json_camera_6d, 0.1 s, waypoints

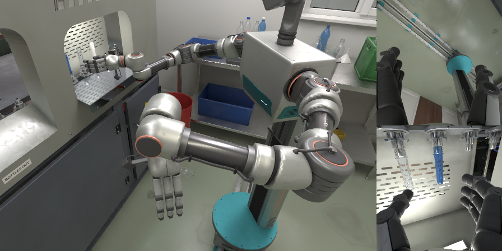R -488 -321 1222, -100 0 8, -7 59 -80, 86, tips 0 -57 145, 23 47 147, 0 47 147, -23 47 147. L -62 167 641, -3 81 59, -25 -58 77, 126, tips 0 76 145, 23 -74 147, 0 -74 147, -23 -74 147. Base. Camera 1712, 3 -80 -59
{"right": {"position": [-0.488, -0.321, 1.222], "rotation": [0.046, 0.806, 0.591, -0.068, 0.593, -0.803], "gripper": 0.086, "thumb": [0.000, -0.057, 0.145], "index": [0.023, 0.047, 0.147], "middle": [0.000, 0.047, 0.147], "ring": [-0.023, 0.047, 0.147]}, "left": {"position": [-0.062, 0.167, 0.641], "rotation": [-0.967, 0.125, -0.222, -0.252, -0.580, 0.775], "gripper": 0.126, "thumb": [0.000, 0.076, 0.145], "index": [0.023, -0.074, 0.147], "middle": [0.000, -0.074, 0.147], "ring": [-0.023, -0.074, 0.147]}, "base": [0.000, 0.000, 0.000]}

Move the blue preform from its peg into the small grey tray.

{"right": {"position": [-0.552, -0.323, 1.226], "rotation": [0.030, 0.805, 0.593, -0.063, 0.593, -0.803], "gripper": 0.056, "thumb": [0.000, -0.043, 0.145], "index": [0.023, 0.028, 0.147], "middle": [0.000, 0.028, 0.147], "ring": [-0.023, 0.028, 0.147]}, "left": {"position": [-0.062, 0.167, 0.641], "rotation": [-0.967, 0.125, -0.221, -0.252, -0.580, 0.775], "gripper": 0.126, "thumb": [0.000, 0.076, 0.145], "index": [0.023, -0.074, 0.147], "middle": [0.000, -0.074, 0.147], "ring": [-0.023, -0.074, 0.147]}, "base": [0.000, 0.000, 0.000]}
